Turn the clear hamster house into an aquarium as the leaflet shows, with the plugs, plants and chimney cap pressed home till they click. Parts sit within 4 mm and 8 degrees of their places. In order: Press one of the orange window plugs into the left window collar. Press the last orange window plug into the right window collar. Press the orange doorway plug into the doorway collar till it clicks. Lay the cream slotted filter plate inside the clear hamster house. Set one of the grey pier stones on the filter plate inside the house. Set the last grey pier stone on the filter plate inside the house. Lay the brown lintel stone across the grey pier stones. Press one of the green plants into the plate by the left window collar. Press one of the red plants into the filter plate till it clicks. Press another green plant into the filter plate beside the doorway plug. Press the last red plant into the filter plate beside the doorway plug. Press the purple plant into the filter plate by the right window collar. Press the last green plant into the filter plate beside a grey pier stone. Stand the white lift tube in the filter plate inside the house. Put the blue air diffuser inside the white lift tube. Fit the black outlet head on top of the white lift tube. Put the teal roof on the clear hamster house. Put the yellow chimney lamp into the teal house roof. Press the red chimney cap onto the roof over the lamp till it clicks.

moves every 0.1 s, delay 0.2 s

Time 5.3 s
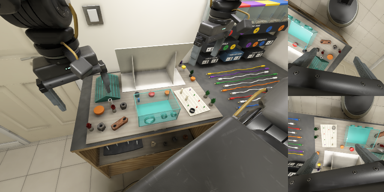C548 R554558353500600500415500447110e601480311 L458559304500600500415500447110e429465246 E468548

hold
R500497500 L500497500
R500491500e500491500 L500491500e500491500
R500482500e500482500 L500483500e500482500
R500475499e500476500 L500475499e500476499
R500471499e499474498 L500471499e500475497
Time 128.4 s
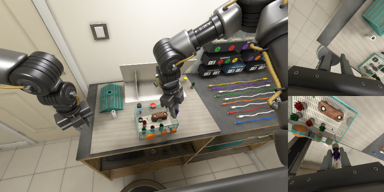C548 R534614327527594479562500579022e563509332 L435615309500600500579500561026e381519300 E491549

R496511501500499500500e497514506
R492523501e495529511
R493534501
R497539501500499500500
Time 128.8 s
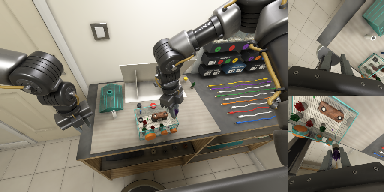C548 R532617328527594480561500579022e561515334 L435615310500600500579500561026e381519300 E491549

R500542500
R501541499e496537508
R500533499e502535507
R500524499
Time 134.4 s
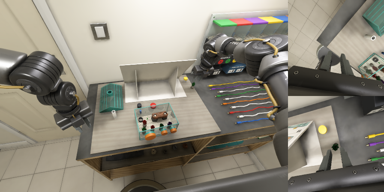C548 R586634407497598519599500516025e592545334 L435615309500600500579500561026e381519300 E491549

R500509500
R500518500
R500524500
R500526500
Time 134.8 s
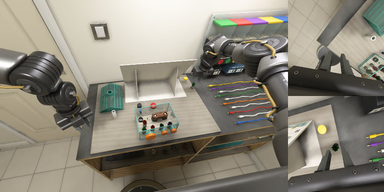C548 R586638407497598519599500516041e591548335 L435615309500600500579500561026e381519300 E491549

R500522501
R500514500
hold
hold
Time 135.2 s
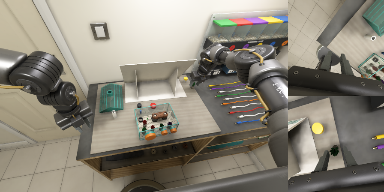C548 R586646407497598519599500516041e589554335 L435615309500600500579500561026e381519300 E491549

R500499500
hold
R500500500500500500460
hold
hold
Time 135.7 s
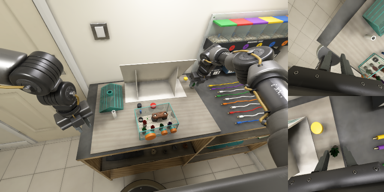C548 R586646407497598519599500516041e589554335 L435615309500600500579500561026e381519300 E491549

hold
hold
hold
R500491500
R500477500
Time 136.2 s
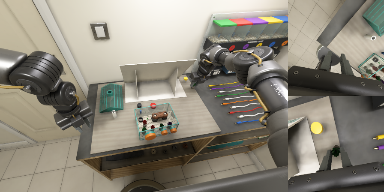C548 R586646407497598519599500516025e589554335 L435615309500600500579500561026e381519300 E491549

R500460499
R500445497
R507445487
R517456470
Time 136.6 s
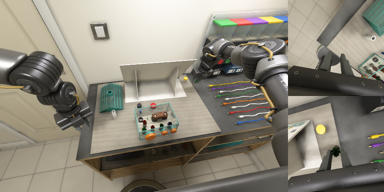C548 R586632407497598519599500516025e593544334 L435615309500600500579500561026e381519300 E491549

R517472454499498500500e556469468
R506484445499494501500e553478466
R484491447498490500500e536486474
R460491457498486500500e514489488
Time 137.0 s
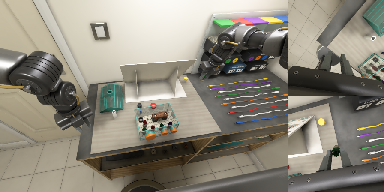C548 R590619389496598519598500521025e612532323 L435615309500600500579500561026e380519300 E491549

R444490466498484500500e496488500
R438489470499483500500
R438491469499483500500
R440493469499483500500
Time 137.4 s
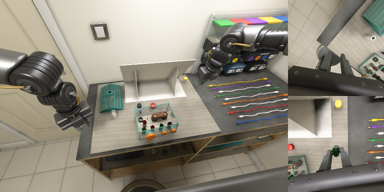C548 R570614375493598517591500541025e615527320 L435615309500600500579500561026e381519300 E491549

R440496469499484500500
R439499469499483501500
R439501470499483501500e467494516
R439503469499483501500e462496517
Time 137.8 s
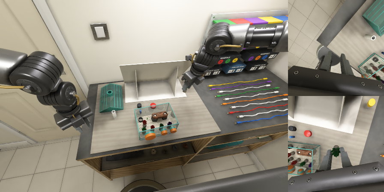C548 R546613363489598514579500561025e606524325 L435615309500600500579500561026e381519300 E491549

R439506469500484501500e459497517
R441508469500484501500
R442509470500484501500
R443510471500484501500
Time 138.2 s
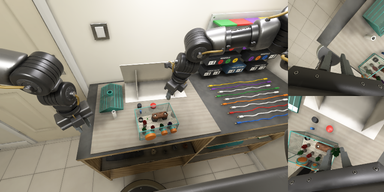C548 R525615352486598512566500575025e589523332 L435615309500600500579500561026e381519300 E491549

R449509475501486501500
R461507480501489501500
R476503487500493501500
R490501494
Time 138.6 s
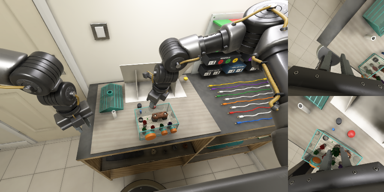C548 R505619342484598510550500587025e572526336 L435615309500600500579500561026e381519300 E491549

hold
hold
hold
R500500500
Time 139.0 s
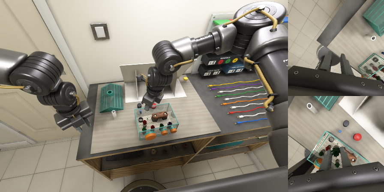C548 R502619341483598509548501588025e570526337 L435615309500600500579500561026e381519300 E491549

hold
R501501500
hold
hold
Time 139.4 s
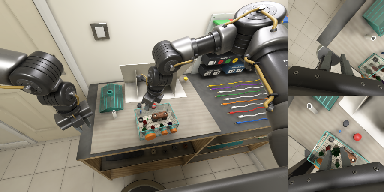C548 R502619341483598509548501588025e570527337 L435615309500600500579500561026e381519300 E491549

hold
R501511499501499500500
R502524498
R502538499500499500500e497526505
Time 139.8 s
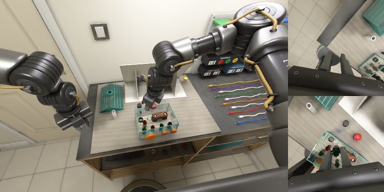C548 R503622341483598509547500588025e570528337 L435615309500600500579500561026e381519300 E491549

R501544500e495531505
R500540500e493527503
R500532499e497525502
R500522500e499517501
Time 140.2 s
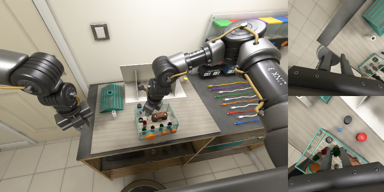C548 R503638340483598509546500589025e568538339 L435615309500600500580500561026e381518300 E491549

R500514500
R501512500
R500511500
R500512500
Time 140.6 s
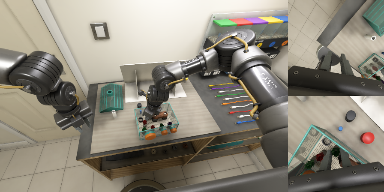C548 R503643341482598509546500589025e568544339 L435614309500600500579500561026e381519300 E491549

R500514500
R500514500
hold
R501510500
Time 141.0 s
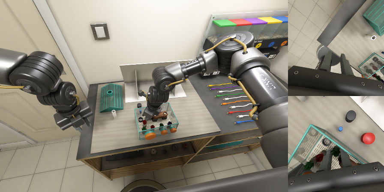C548 R502643342481598510546500589025e568545340 L435615310500600500579500561026e381519301 E491549

R501506499
R501503499
R501500499
hold
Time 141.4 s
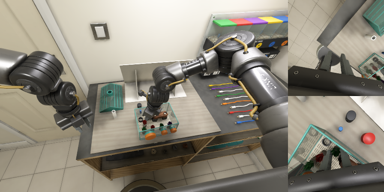C548 R503643340482598509547500589025e568544339 L435615309500600500580500561026e381519300 E491549

hold
R501500500500500499510
R501500500500500499504
R501498500
R500485500500500500500
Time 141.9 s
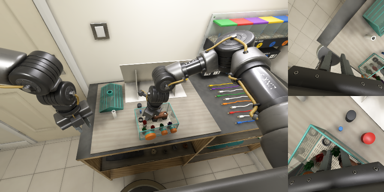C548 R503643340482598509547500588031e568544339 L435614309500600500580500561026e381518300 E491549

R499469500
R499452500500500501500
R496443500
R482446502500501500500e487457494
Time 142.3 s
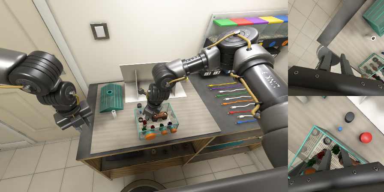C548 R503632340482598509547500588029e569536338 L435614309500600500579500561026e381519300 E491549

R465457504500503499500e466465495
R448478506499504498500
R439498507499505498500
R439516507499505499500
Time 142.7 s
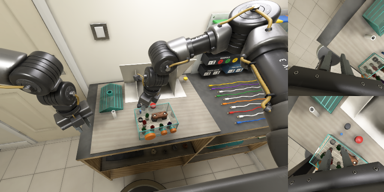C548 R490615342483598509549500587029e558524337 L435615310500600500579500561026e380519300 E491549

R442526506500505500500
R447534506500505500500
R451535506501504500500
R461530505501503500500
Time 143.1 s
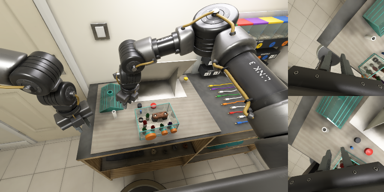C548 R470622344485598509555501584029e534532334 L435615309500600500579500561026e381519300 E491549

R472522503501502500500
R486512502
hold
hold
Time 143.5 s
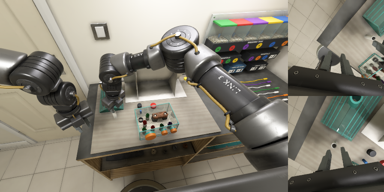C548 R456633346486599510558500582029e521540330 L435615309500600500580500561026e381519300 E491549

hold
hold
R499509500500501500507
R499517500
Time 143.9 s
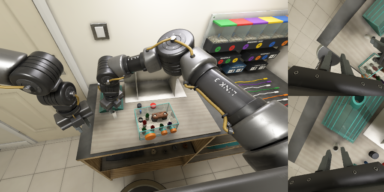C548 R455633346486598510558500582029e521540330 L435615309500600500579500561026e381519300 E491549

R499523500
R500521501
R500515500
hold
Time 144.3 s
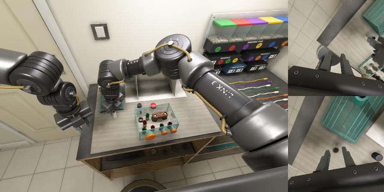C548 R455641346486598510559500581036e519546330 L435615309500600500579500561026e381519300 E491549

R500501499
hold
hold
R500500500500500500464
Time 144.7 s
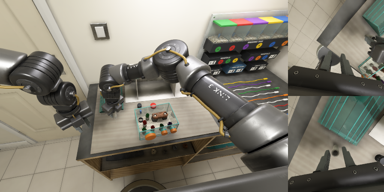C548 R455643346486598510559500581036e519547330 L435615309500600500579500561026e381519300 E491549

hold
hold
hold
hold
hold
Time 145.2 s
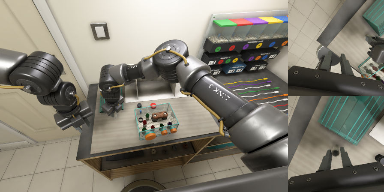C548 R455643346486598510559500581019e519547330 L435615309500600500579500561026e381519300 E491549

R501493500
R503482500
R511469498
R523461495e525468509
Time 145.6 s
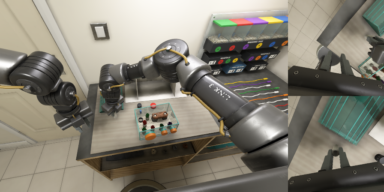C548 R455640346486598511559500581018e520545330 L435615309500600500579500561026e381519300 E491549

R533458494e537463511
R539457493499499500500
R542461492
R546466491
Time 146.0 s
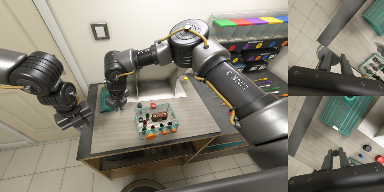C548 R466624344485598511558500581018e533532334 L435615309500600500579500561026e381519300 E491549

R550476490
R552484490500499499500
R544495491
R528506495
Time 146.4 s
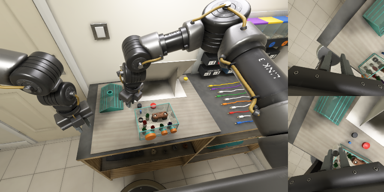C548 R488613340485598511557499582018e552523336 L435615309500600500579500561026e381519300 E491549

R513511497499500500500
R504508499
hold
hold
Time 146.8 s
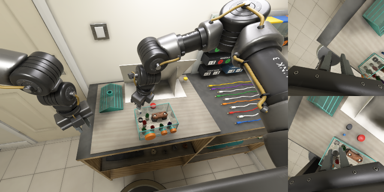C548 R493616339485598510557500582018e560525337 L435615309500600500579500561026e381519300 E491549

hold
R500509499
R500519499500499500500
R500530499e497519504
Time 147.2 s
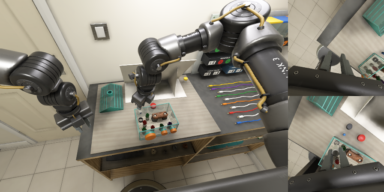C548 R493618339485598510557500582018e559526337 L435615309500600500579500561026e381519300 E491549

R501536500502500502500e500524504
R502535499505500508500
R504528497508500514500
R505519497509500515500
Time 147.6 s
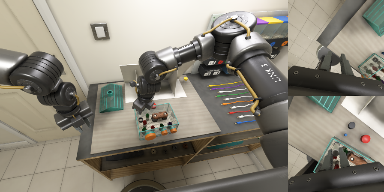C548 R493630338482598512556500583018e560535339 L435615309500600500580500561026e381519300 E491549

R505514497507500512500
R502509498504500506500
R500506499
R500502499
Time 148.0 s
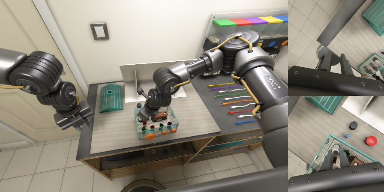C548 R495636337466592521556501583018e571545339 L435614309500600500579500561026e380519300 E491549

R502501499
R502500499498500498500
R500501500497500495500
R497502502495500491500
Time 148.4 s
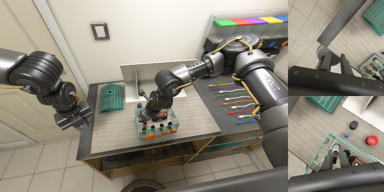C548 R495637337468592521556501583018e571545339 L435615309500600500579500561026e381519300 E491549

R496503503493500489500
R495503503493500488500
R496504502494500489500
R498505501496500493500
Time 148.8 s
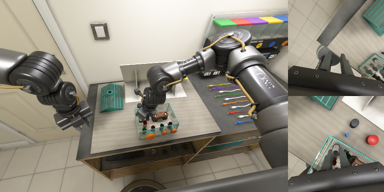C548 R494638338480597513557501582018e561542339 L435615309500600500579500561026e381519300 E491549

R499505501
R500504500
hold
hold
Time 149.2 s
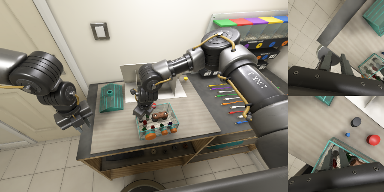C548 R493639338486599509556500583018e556542339 L435615309500600500580500561026e381519300 E491549

hold
R500501500500500500510
R500501500500500500503
R500492500
R500476500
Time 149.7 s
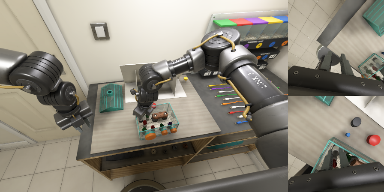C548 R493640338486599510556500583028e556543339 L435615309500600500579500561026e381519300 E491549

R500458502500502500500
R500444505498505499500e504457495
R500443514496515497500e497457493
R499451527492528494500e486464492
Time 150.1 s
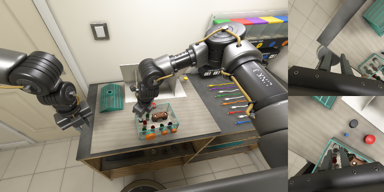C548 R493626339487599509559500581021e558532338 L435615309500600500579500561026e381519300 E491549

R499480533491535493500e478489496
R498516532492533493500
R499548522495523494500
R500562511498511497500
